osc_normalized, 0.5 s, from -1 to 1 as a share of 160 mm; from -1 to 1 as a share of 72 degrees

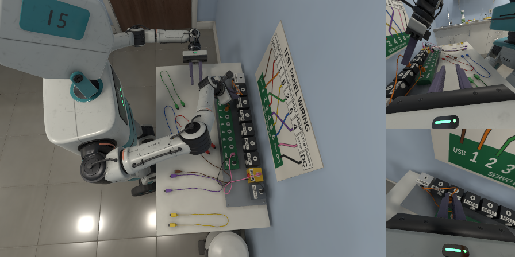R 652 25 137, 66 8 -75, 9 -100 -2, 11. L 485 158 129, -21 -94 -26, -98 22 0, 33. Base. Camera 290 -431 1069, 10 34 -93, 96 -28 1

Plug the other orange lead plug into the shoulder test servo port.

[0.116, -0.051, -0.110, -0.015, -0.036, -0.214, 1.00, 0.000, 0.000, 0.000, 0.000, 0.000, 0.000, 0.48, 0.000, 0.000, 0.000]
